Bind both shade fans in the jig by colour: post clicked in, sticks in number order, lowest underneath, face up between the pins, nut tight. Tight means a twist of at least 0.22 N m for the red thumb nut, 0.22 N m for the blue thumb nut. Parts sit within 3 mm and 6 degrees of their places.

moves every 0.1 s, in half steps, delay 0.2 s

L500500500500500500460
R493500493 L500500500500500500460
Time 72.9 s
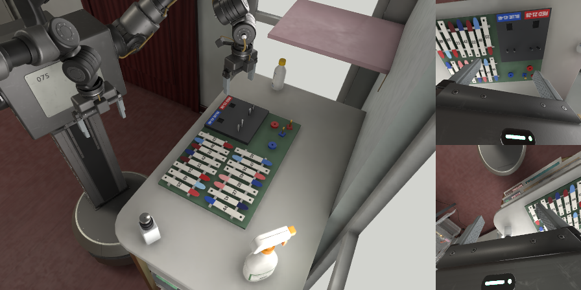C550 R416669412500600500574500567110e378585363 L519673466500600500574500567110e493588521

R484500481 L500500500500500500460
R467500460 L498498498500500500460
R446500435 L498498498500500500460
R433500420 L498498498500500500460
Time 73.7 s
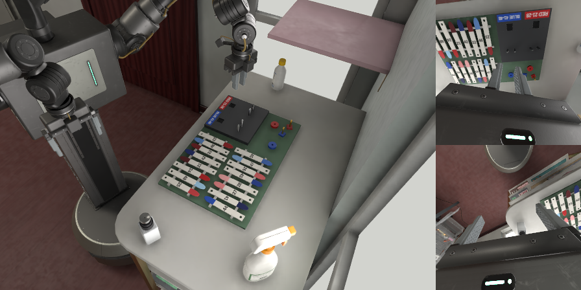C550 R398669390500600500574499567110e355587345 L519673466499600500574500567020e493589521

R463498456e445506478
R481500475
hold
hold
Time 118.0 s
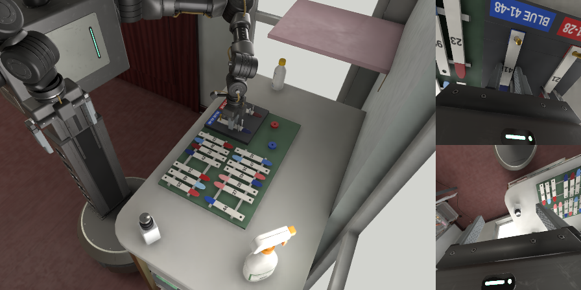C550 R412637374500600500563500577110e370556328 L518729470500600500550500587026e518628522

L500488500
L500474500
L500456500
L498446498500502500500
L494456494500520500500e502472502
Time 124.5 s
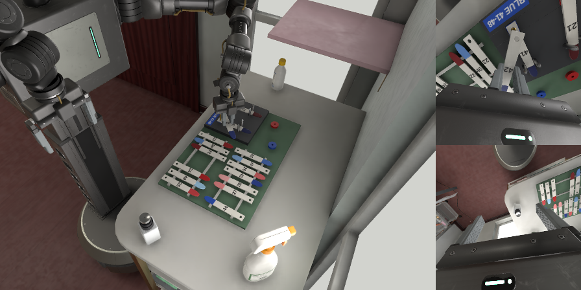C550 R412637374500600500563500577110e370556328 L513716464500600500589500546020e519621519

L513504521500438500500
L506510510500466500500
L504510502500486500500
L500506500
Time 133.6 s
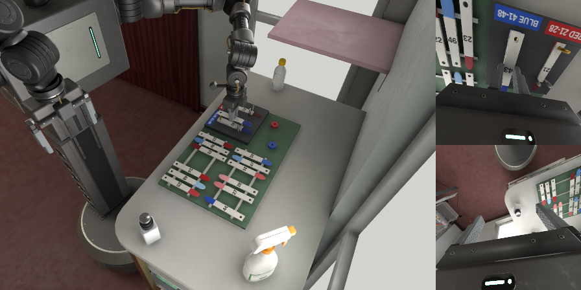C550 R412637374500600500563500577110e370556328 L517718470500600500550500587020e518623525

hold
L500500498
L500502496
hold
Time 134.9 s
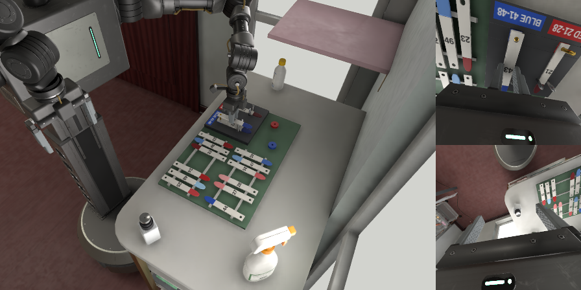C550 R412637374500600500563500577110e370556328 L517722470500600500550500587020e518625524

L500520500
L500516500
L500512500
hold
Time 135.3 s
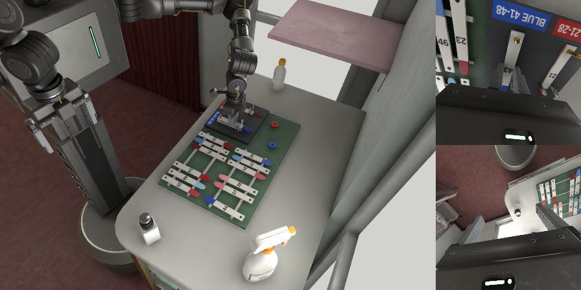C550 R412637374500600500563500577110e370556328 L517726470500600500550500587020e518626523

L500502500500500500500
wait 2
L500500500500500500510
L500500500500500500507
hold
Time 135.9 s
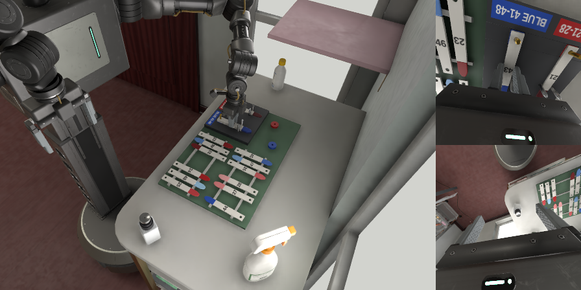C550 R412637374500600500563500577110e370556328 L517727470500600500550500587020e518627522

hold
L500494500
L500482500
L500468498
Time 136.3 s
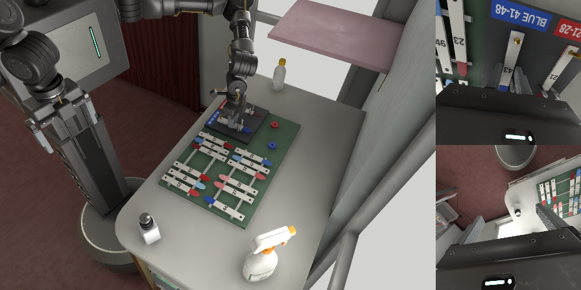C550 R412637374500600500563500577110e370556328 L517727470500600500550500587027e518627522

L498456498500502500500
L497458488500516500500
L497474472500542500500
L495488446500568500500
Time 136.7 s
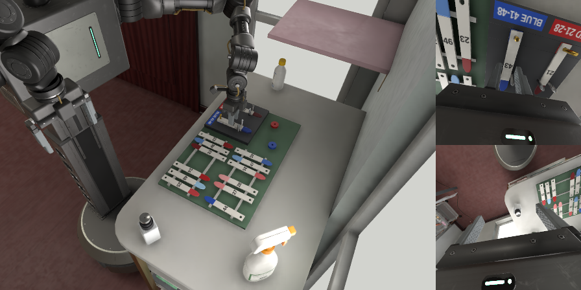C550 R412637374500600500563500577110e370556328 L517719470500600500551500586027e518623523

L492498418500588500500e516496417
L491500398500598500500e515494393
L488500386500602500500e510494383
L486500381500604500500e502496378
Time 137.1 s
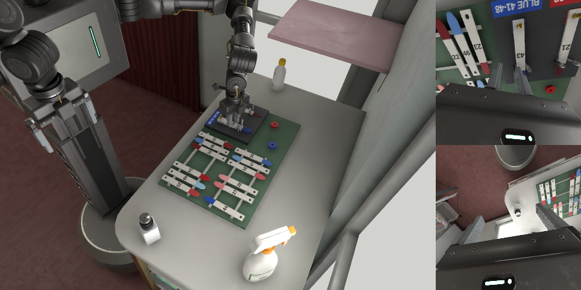C550 R412637375500600500563500577110e371555328 L516717457500600500588500547027e521621508

L486498383500602498500e494492380
L486498385500602498500e486488379
L486502385500604500500e478492379
L488498382500604500500e468488381
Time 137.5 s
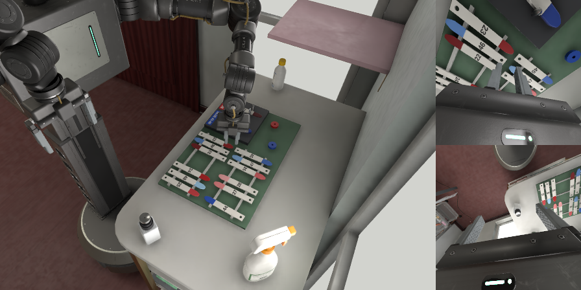C550 R412638374500600500563500577110e371556328 L514717431500600500596500473027e520620481

L488498380498604500500e460484382
L488498382498604498500
L488502382500604498500
L488504388500604500500
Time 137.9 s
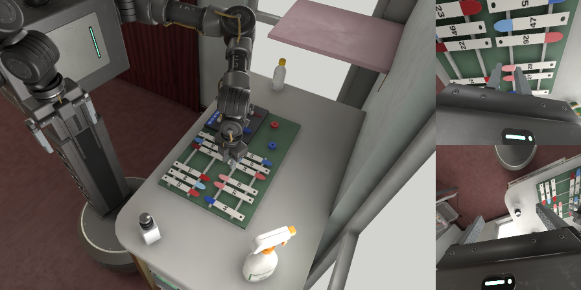C550 R412637374500600500563500577110e371556328 L511717406499600500550500414027e511617455

L489508394498604500500
L492520412498594500500
L493540436498578498500e437552437
L496548464498552498500e456560460
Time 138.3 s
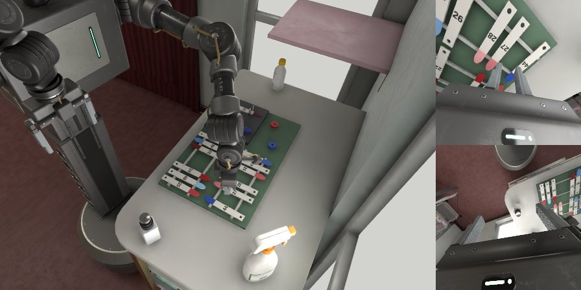C550 R412637374500600500563500577110e370556328 L509718382499600500477500403027e495619433

L499542488500524500500e471546479
L502524500e486524497
L500510502
hold
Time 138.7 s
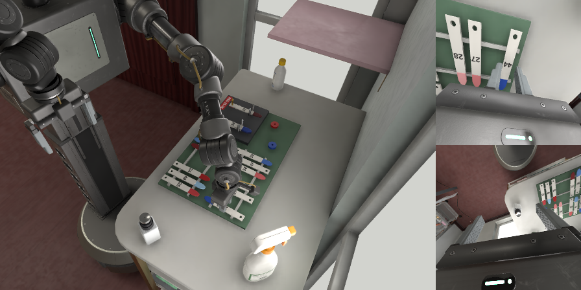C550 R412637374500600500563500577110e370556328 L508727375500600500447500415027e488629427

hold
hold
L502508500
L502514500
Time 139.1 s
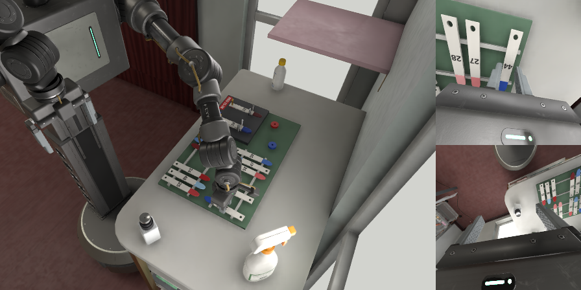C550 R412637374500600500563500577110e371556328 L508727375500600500447500415027e488629427

L500516500
L500514500e492518500
Le496514502
hold
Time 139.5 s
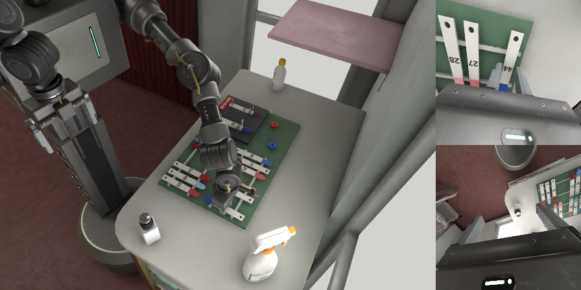C550 R412637374500600500563500577110e370556328 L508730375500600500447500415027e486632426

hold
hold
hold
L500500500500502500495
hold
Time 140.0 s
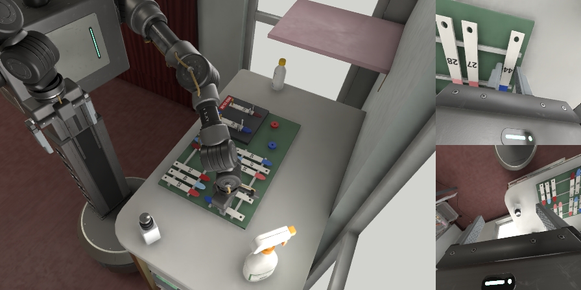C550 R412637374500600500563500577110e370556329 L508731375500600500447500415027e486633427

hold
L500500502500500500495
hold
L500500500500500500495
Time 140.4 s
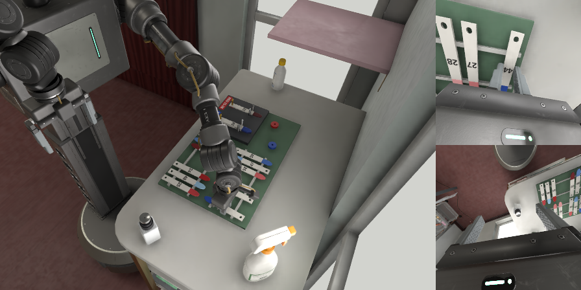C550 R412637374500600500563500577110e370556329 L508731375500600500447500415021e486633427

L498498500
L498488500500500500495
L500474502500496500500
L501454514500480500500
L504440534500458500500
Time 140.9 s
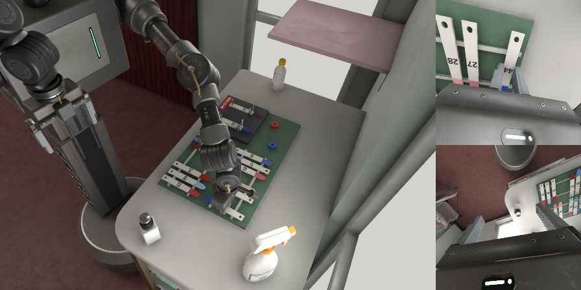C550 R412637374500600500563500577110e370556329 L508729375500600500447500415020e488630427

L507442558500432500500
L510458582500410502500
L513478601500398502500e577492606
L512492616500396502500e572496611
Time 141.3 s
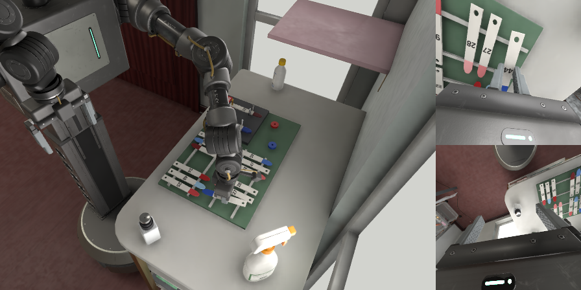C550 R412637374500600500563500577110e370556328 L509718384501600500482500402020e503623442

L510500622500396502500e562506615
L510500620500396502500e550504612
L512502620502396502500e538500612
L512502618502398502500e529502609
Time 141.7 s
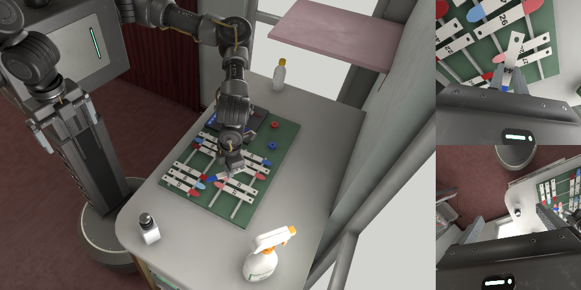C550 R412637374500600500563500577110e370556329 L512716408500600499556499417020e516623467

L512502620500396500500e524494611
L512500620500396500500e516492613
L510498618500396502500e508494614
L510502620500396502500
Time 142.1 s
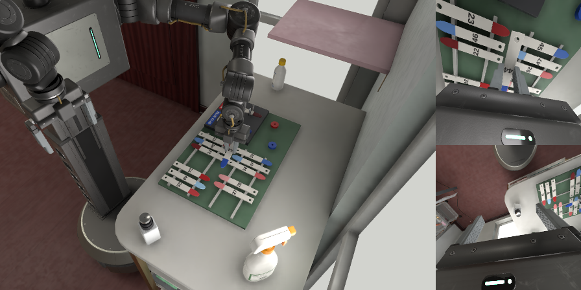C550 R412637374500600500563500577110e370556329 L514716434501600499598499479020e521622491

L512502614500396502500
L511500606500398502500
L508500586502408500500
L505502562502424500500
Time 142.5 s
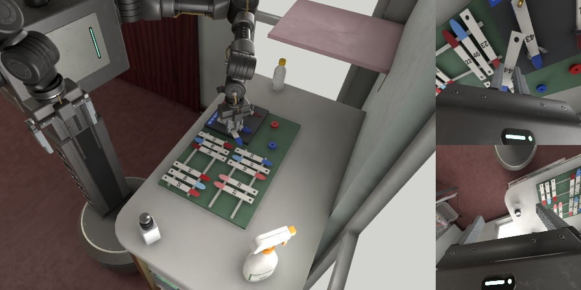C550 R412637374500600500563500577110e370556328 L516716458500600499585500553020e520623516

L504506534500450500500
L501512514500476500500e497500512
hold
hold
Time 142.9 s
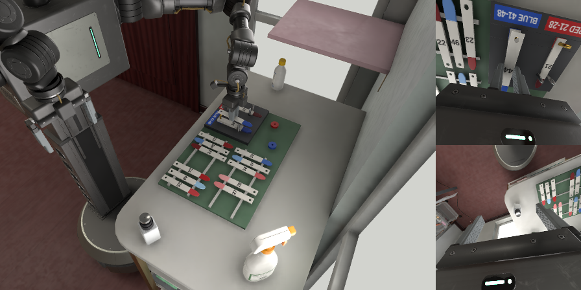C550 R412637374500600500563500577110e370556328 L517717470500600500551500586020e518624525

hold
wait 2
L500504500
L500510500
L498514500
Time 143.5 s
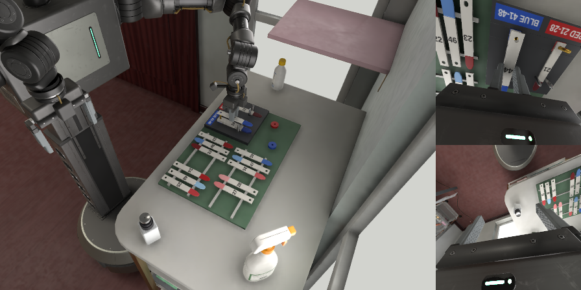C550 R412637374500600500563500577110e370556328 L517718470500600500550500587020e518624525

L498518500
L500524500
L500528500
L500524500
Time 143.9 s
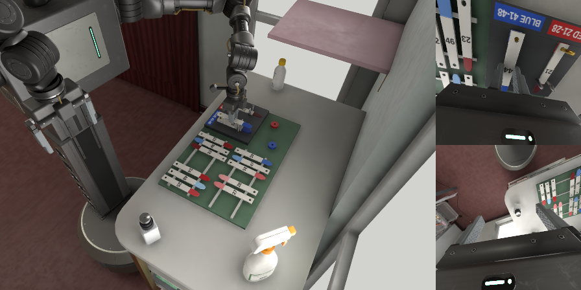C550 R412637374500600500563500577110e370556328 L517722470500600500550500587020e518626524

L500514500
hold
L500500500
hold
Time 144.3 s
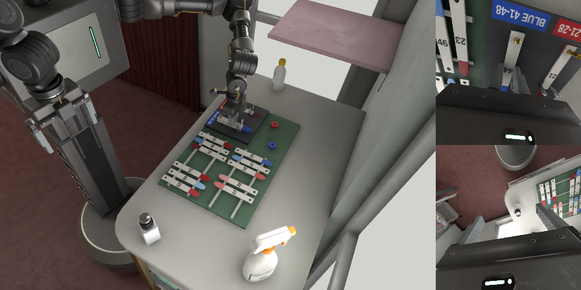C550 R412637374500600500563500577110e370556328 L517726470500600500550500587020e517628523

hold
L500500500500500500510
L500500500500500500506
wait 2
L500498500
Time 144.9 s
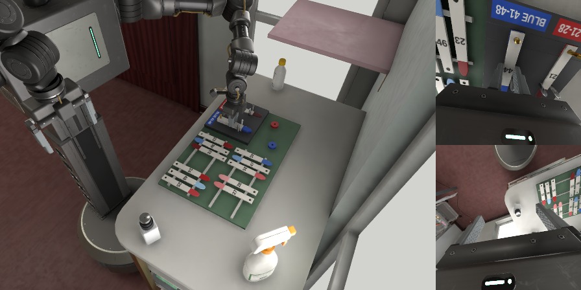C550 R412637374500600500563500577110e370556328 L517726470500600500550500587026e517628523

L500486500
L500472500
L500462496
L503458488
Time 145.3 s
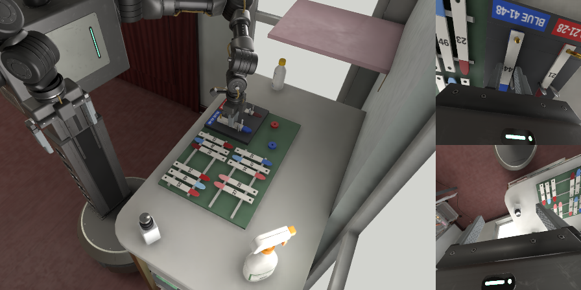C550 R412637374500600500563500577110e370556328 L518723470500600500550500587026e517626524

L514470467
L525488441500498500500
L538498412e518496411
L549502389
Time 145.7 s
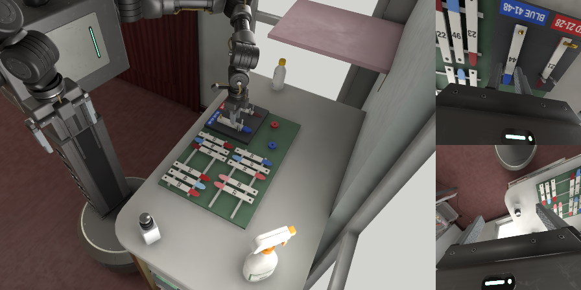C550 R412637375500600500563500577110e370556328 L520717464500600500549500587026e519624518

L550504383
L545510390500498500500
L536528414
L525546441
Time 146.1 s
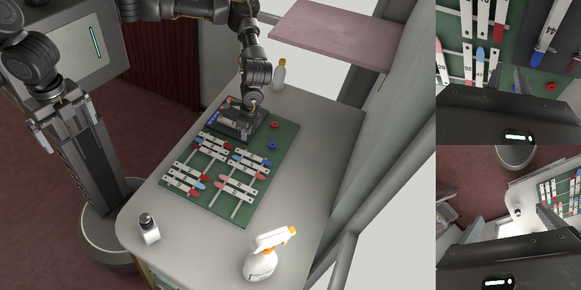C550 R412637374500600500563500577110e370556328 L531718440500600500548500588026e521625494

L515546471
L505536490
L502520500
hold
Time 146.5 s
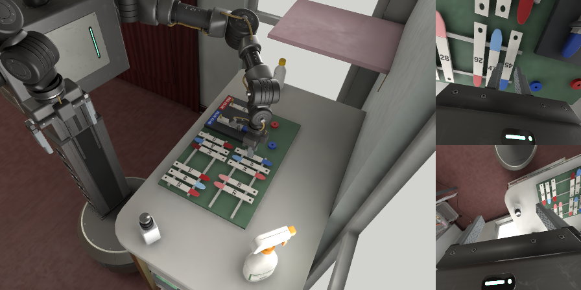C550 R412637374500600500563500577110e370556328 L534727431500600500548500588026e519631483

hold
hold
L498508502
L500516502
